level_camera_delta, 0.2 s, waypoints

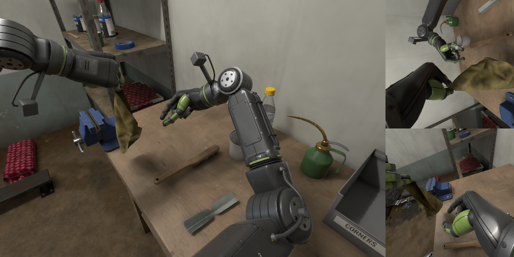R -92 321 482, -73 60 -32, -31 12 94, 13, tips 15 27 124, 15 66 125, 6 43 73, -10 40 66, -22 39 59. L -213 223 493, -2 64 77, -100 -7 4, 0, tips 9 -43 124, 18 -50 125, 6 -45 63, -10 -43 56, -22 -41 51. Camera 529, -2 60 80, 100 4 0

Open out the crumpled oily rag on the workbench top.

R477490498492489500495t500502500i500498500m500500500r500500500l501500500 L500500496499517500500t508478491i503522490m500501501r500500500l501501501
